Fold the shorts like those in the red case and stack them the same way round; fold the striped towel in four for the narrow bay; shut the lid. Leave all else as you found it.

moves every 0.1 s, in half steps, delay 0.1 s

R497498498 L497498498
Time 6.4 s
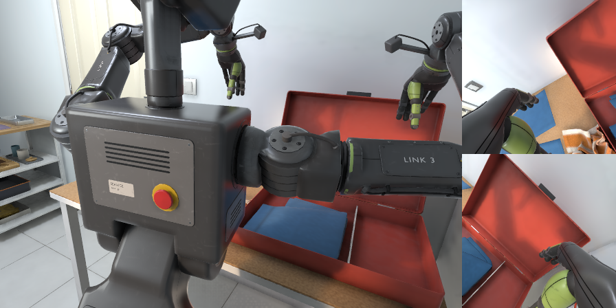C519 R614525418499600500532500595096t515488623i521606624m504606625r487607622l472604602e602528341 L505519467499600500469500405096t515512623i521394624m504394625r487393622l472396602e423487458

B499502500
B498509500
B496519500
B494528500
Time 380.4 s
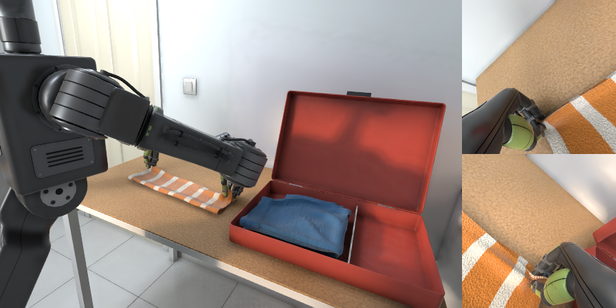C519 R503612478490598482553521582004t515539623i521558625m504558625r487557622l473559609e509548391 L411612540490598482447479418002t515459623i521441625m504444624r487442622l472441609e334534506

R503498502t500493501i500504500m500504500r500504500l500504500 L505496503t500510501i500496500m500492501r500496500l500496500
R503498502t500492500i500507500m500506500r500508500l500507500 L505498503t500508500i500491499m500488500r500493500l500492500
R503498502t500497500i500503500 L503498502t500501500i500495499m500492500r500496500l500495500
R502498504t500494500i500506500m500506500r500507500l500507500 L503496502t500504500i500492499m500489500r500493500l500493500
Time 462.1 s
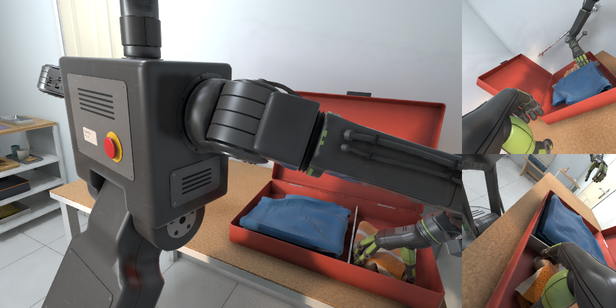C519 R600611383497600502416496554096t515488623i521606624m504607625r487607622l472604602e582531322 L478569477546588493413547513041t515482624i521425625m504425625r487424622l472423610e366515467

R499442504498512496500t500504501i500497501m500496500r500497500l500498501
R503438507498516496500t500502501m500496500
R505440510498520499500t500503500i500496500m500495500r500498500l499501499
R504460512498524499500t500505501i500497501m500499500r500495500l500499500
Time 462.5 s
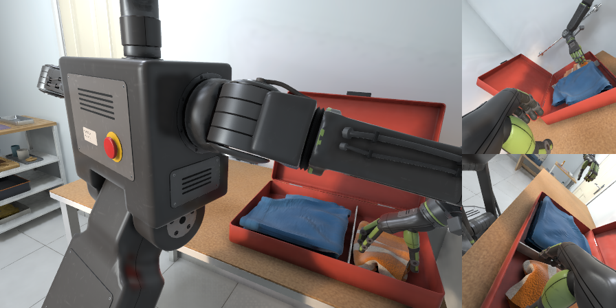C519 R600600384500600501420499560096t515492624i521603625m504603625r487602622l473599605e582526317 L478569476547588493413547513041t515482624i521425625m504425625r487424622l472423610e366514467

R503480509500526500500t500512502i500494501m500498500
R504490512500526500500t500504501i500498500
R506492513500526500500t500511501i500494500m500496500r500497500l499501500
R508494517501526498500t500499499i500499499m500495500r500497500
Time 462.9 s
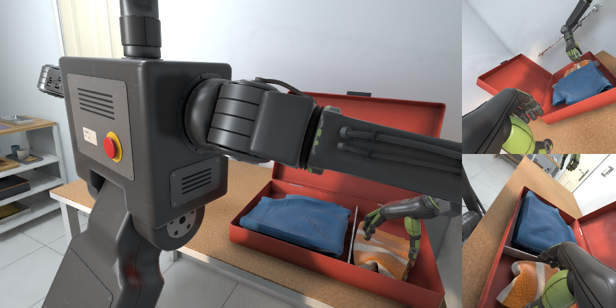C519 R602594387500600500433500574083t515501626i521597626m504600625r487598622l473594607e581523314 L478569477546588493413547513041t515482624i521425625m504425625r487424622l472423610e366515468

R509494520501526498500i500497499m500495500r500495500l499499501
R510494521500528500500t500497498i500497499m500495500e502490501
R511494524500528500500t500501499i500495500m500495500r500495500l500496502
R511494524500526500500t500503499i500496500m500495500
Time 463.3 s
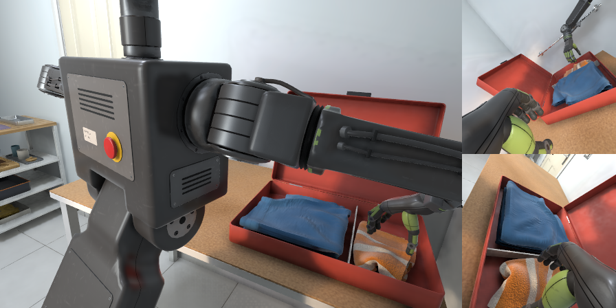C519 R604594391500600500449500586078t515501625i521593625m504594625r487593622l472593608e581522313 L478569477546588493413547513041t515482624i521425625m504425625r487424622l472423610e366515467

R511494524500526500500t500505500i500494500m500495500r500495500l500497501
R512494525501526498500t500505500i500496500m500495500
R511496524501526498500t500508500i500496500m500498500r500495500l500495500
R511498524500528500500t500517499i500492500m500496499
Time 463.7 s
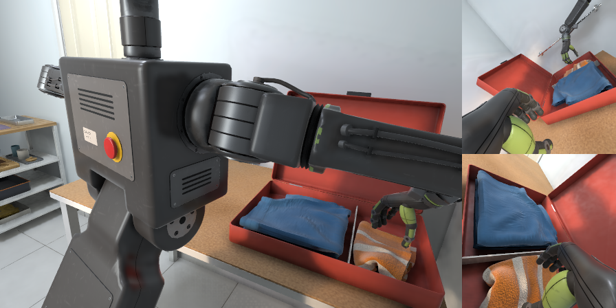C519 R607593396500600500467500595066t515506624i521586625m504588625r487587622l472589609e581522314 L478569477546588493413547513041t515482624i521425625m504425625r487424622l472423610e366515467

R512496522500528500500t500505500i500495500m500495500r500495500l500496500
R510496521501526498500i500497500m500495500l500498500
R509498520501526498500t500499500i500497500m500495500r500495500l500495500
R509500523500526500500t500501500m500495500r500496500
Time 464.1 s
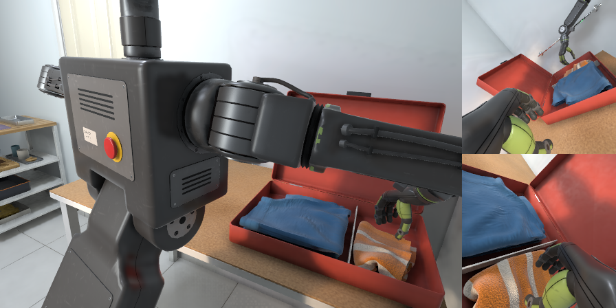C519 R610593402500600500488500599052t515515624i521581625m504583625r487582622l472584609e582522316 L478569477546588493413547513041t515482624i521425625m504425625r487424622l472423610e366515467

R510502521500526500500t500505500i500497500m500499500r500495500l500495500
R510506521500526500500t501515498i500493499m500497499r500496500
R510508521501526498500t500504500i500495500m500496500r500495500l500495500
R510508521501526498500t500501501l500497500
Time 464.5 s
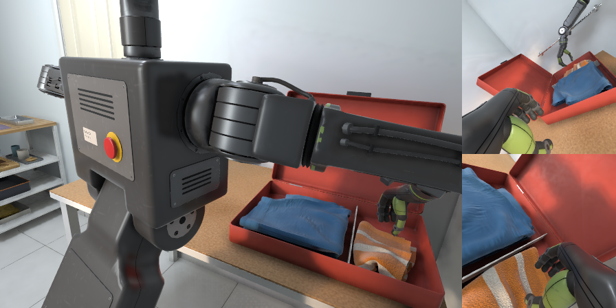C519 R612594406500600500507500600042t515520624i521576625m504579625r487576622l472578609e583522318 L478569477546588493413547513041t515482624i521425625m504425625r487424622l472423610e366515467

R510510518500526500500t499500501i500497501m500496501r500495500l500495500
R510512518500524500500i500496500m500496500
R509514520500526500500t500504500i500495500m500495500r500495500l500495500
R510514518500526500500t500503500i500496500m500495500e507498526
